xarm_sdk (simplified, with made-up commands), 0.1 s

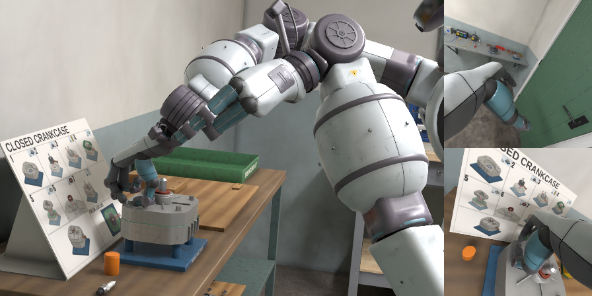R 781 130 978, 0 0 -100, 94 -34 0, 7, tips 24 39 132, 26 80 134, 9 55 92. L 532 589 1232, 79 5 -61, 9 -100 4, 68, tips 21 2 153, 21 -118 155, 9 -54 93. Base. Camera 272 1553 1380, 21 -96 -17, -97 -23 7
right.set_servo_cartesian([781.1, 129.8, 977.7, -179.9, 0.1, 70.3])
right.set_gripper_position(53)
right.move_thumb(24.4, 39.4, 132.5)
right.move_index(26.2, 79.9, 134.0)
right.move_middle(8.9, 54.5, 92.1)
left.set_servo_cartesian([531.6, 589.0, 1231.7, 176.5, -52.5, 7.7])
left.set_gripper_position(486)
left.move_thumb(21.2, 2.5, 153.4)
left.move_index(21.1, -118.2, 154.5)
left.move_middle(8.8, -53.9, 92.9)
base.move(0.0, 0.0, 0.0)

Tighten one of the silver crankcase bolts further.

right.set_servo_cartesian([780.4, 130.0, 984.5, -179.8, 0.3, 70.4])
right.set_gripper_position(0)
right.move_thumb(24.9, 44.0, 130.1)
right.move_index(27.1, 75.0, 132.3)
right.move_middle(8.9, 53.6, 88.6)
left.set_servo_cartesian([531.9, 589.2, 1231.6, 176.5, -52.5, 7.7])
left.set_gripper_position(484)
left.move_thumb(21.2, 1.5, 153.4)
left.move_index(21.2, -117.8, 154.2)
left.move_middle(8.8, -53.9, 93.0)
base.move(0.0, 0.1, 0.0)
